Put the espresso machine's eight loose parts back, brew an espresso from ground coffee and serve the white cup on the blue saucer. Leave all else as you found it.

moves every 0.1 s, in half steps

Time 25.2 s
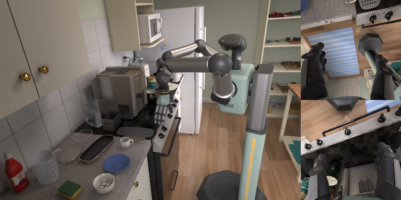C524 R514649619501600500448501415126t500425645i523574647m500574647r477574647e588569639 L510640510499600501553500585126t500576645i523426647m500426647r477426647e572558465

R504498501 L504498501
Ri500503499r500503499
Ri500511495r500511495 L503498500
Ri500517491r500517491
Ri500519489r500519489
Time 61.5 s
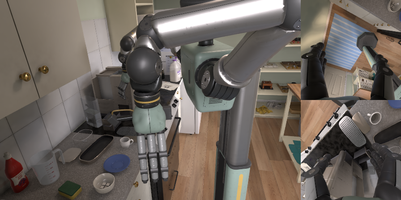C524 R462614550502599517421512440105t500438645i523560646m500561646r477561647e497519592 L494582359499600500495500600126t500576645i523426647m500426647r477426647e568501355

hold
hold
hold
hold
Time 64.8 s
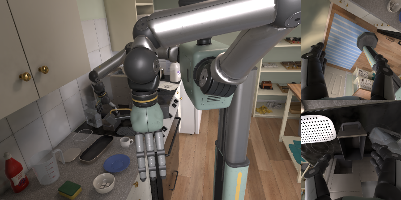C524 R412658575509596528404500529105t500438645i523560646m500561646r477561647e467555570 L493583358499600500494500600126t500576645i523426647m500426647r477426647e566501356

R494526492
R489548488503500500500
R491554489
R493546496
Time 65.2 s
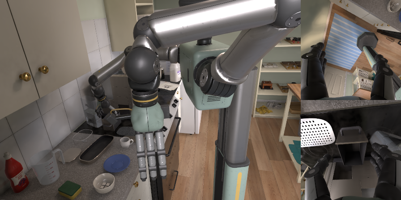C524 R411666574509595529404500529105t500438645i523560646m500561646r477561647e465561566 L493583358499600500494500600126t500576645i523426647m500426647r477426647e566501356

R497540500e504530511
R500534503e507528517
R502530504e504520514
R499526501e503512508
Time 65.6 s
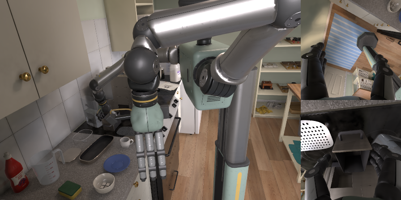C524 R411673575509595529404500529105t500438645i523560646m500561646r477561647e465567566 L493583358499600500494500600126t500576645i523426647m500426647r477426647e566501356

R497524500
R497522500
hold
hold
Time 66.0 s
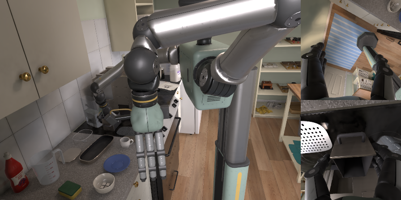C524 R411677575509595529404500529105t500438645i523560646m500561646r477561647e465569565 L493583358499600500494500600126t500576645i523426647m500426647r477426647e566501356

hold
hold
Rt500504500i500496500m500496500r500498500
Rt500507500i500492500m500492500r500494500
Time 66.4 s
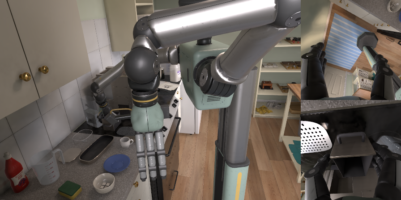C524 R411677575508595529404500529104t500438645i523559646m500560646r477560647e465569565 L493583358499600500494500600126t500576645i523426647m500426647r477426647e566501356

Rt500510499i500490500m500490500r500491499
Rt500510499i500489500m500489500r500489499
R497504497t500508500i500500501m500489500r500489500
Rt500506500i500503500m500489500r500489500
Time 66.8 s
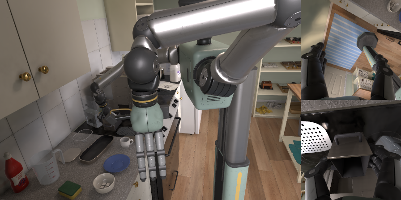C524 R411677575508595529404500529083t500448645i523549647m500549646r477549646e465569565 L493583358499600500494500600126t500576645i523426647m500426647r477426647e566501356

Rt500498501i500497500m500498500r500498500
Rt500508501i500490499m500495500r500495500
Rt500518500i500486499m500491500r500491500
Rt500521500i500489500m500490500r500490500
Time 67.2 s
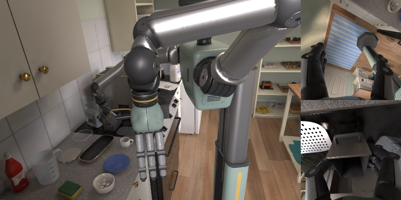C524 R411677575509595529404500529081t500448645i523546646m500547646r477547646e465569565 L493583358499600500494500600126t500576645i523426647m500426647r477426647e566501356

Rt500524498i500486499m500486499r500486499
Rt500524498i500485499m500485499r500485499
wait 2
R496478499
R501456499
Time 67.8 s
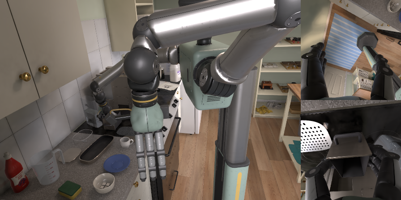C524 R411673575508595529404500529080t500448645i523546646m500546646r477547646e465568565 L493583358499600500494500600126t500576645i523426647m500426647r477426647e566501356

R524452500500502500500
R548462503500504500500
R557482505500506500500
R553504507499506499500e530482556
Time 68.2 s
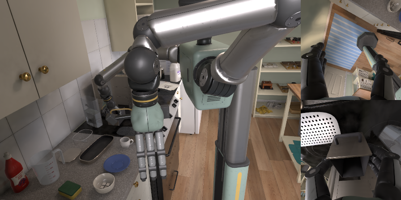C524 R420667576508595528405499532080t500448645i523546646m500546646r477547646e470560577 L493583358499600500494500600126t500576645i523426647m500426647r477426647e566501356

R536524508
R517532507501502499500
R504522504501502499500
hold
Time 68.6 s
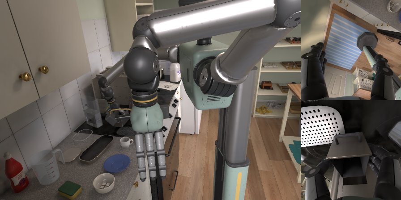C524 R425672578510596528406500533080t500448645i523546646m500546646r477547646e472562581 L492583358499600500494500600126t500576645i523426647m500426647r477426647e566501356

hold
hold
hold
hold
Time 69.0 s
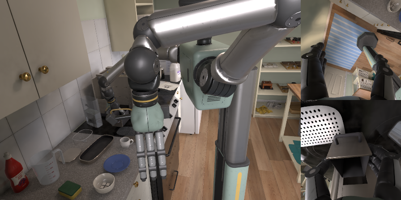C524 R426671578510596528406500534080t500448645i523546646m500546646r477547646e472561581 L493583358499600500494500600126t500576645i523426647m500426647r477426647e566501356

R493490499
R490480502503502500500
R494482510503504500500
R500488516
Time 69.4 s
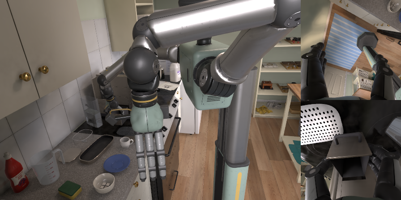C524 R425668579510595529406499535080t500448645i523546646m500546646r477547646e472560581 L493583358499600500494500600126t500576645i523426647m500426647r477426647e566501356

R501494511
hold
hold
R497502497
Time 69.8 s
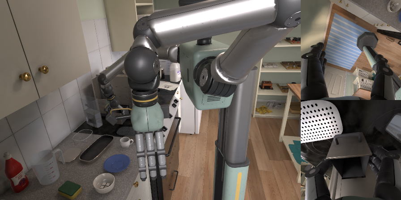C524 R425667581510595529406499535080t500448645i523546646m500546646r477547646e473559582 L493583358499600500494500600126t500576645i523426647m500426647r477426647e566501356

hold
R499502501501500501500
R501502508
R502500510
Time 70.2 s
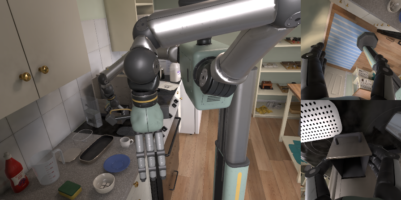C524 R425667582509595529406499535080t500448645i523546646m500546646r477547646e473559583 L493583358499600500494500600126t500576645i523426647m500426647r477426647e566501356

R502500510
R502502507
R502502507
R502502507
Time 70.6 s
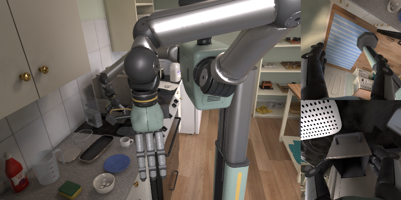C524 R426667585509595529406499535080t500448645i523546646m500546646r477547646e474559585 L493583358499600500494500600126t500576645i523426647m500426647r477426647e566501356

R501502508
R502502510
R502500510
R501500508
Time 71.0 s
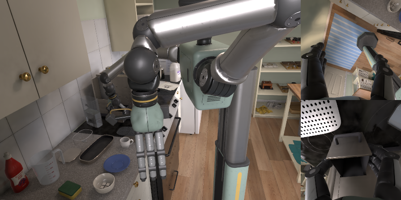C524 R427667587509595529406499535080t500448645i523546646m500546646r477547646e475559586 L493583358499600500494500600126t500576645i523426647m500426647r477426647e566501356

R502502507
R503502508
R502502510
R501502508
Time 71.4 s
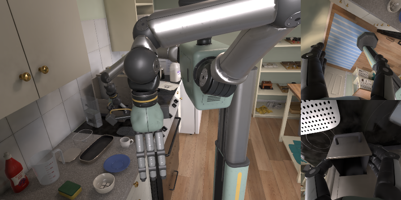C524 R428667590509595529406499535080t500448645i523546646m500546646r477547646e477559588 L493583358499600500494500600126t500576645i523426647m500426647r477426647e566501356

R501502508
R501500508
R502500507
R503502508
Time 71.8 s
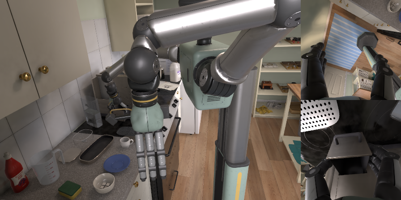C524 R429667592509595529406499535080t500448645i523546646m500546646r477547646e478559589 L493583358499600500494500600126t500576645i523426647m500426647r477426647e566501356

R502502510
R501502508
R501502508
R502502507
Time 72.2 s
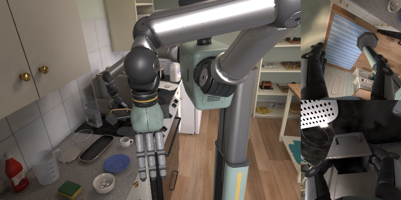C524 R430668594509595529406499535080t500448645i523546646m500546646r477547646e479559591 L493583358499600500494500600126t500576645i523426647m500426647r477426647e566501356

R502502507
R502502507
R502504507e511494512
R500504506e509492511
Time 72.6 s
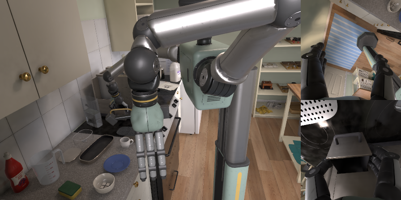C524 R430668596510595529406499535080t500448645i523546646m500546646r477547646e480559592 L493583358499600500494500600126t500576645i523426647m500426647r477426647e566501356

hold
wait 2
Rt500513500i500492500m500492500r500492500
Rt500501500i500499500m500499500r500499500
Rt500499500i500501500m500501500r500501500
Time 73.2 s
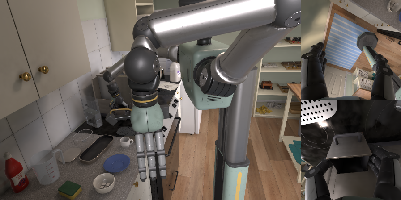C524 R430668597509595529406499535083t500447645i523547646m500547646r477548646e480558592 L493583358499600500494500600126t500576645i523426647m500426647r477426647e566501356

hold
Rt500500501i500501500m500501500r500501500
Rt500499500i500501500m500501500r500501500
Rt500496500i500505500m500505500r500505500
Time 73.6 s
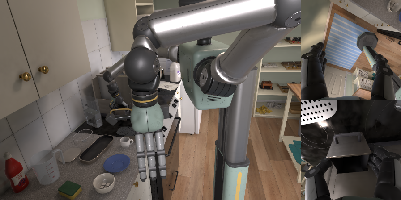C524 R430668597509595529406498535086t500445645i523548646m500549646r477549646e480558592 L493583358499600500494500600126t500576645i523426647m500426647r477426647e566501356

R497502497500502500500t500493499i500509500m500508500r500508500
Rt500491500i500511500m500511500r500510500
Ri500510500m500510500r500509500
Rt500496500
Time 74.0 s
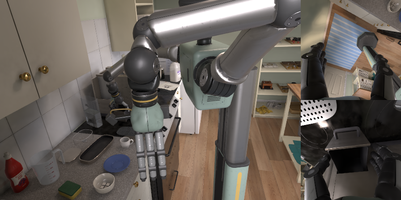C524 R430668597510595529407498536104t500437645i523559646m500559647r477559647e480559591 L493583358499600500494500600126t500576645i523426647m500426647r477426647e566501356

hold
Rm500501500
hold
hold
hold
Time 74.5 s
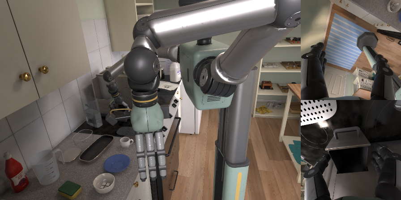C524 R430668597510595529407498536108t500436645i523561646m500562647r477562647e480559592 L493583358499600500494500600126t500576645i523426647m500426647r477426647e566501356

R495502485
R485504460
R476506439
R475506432
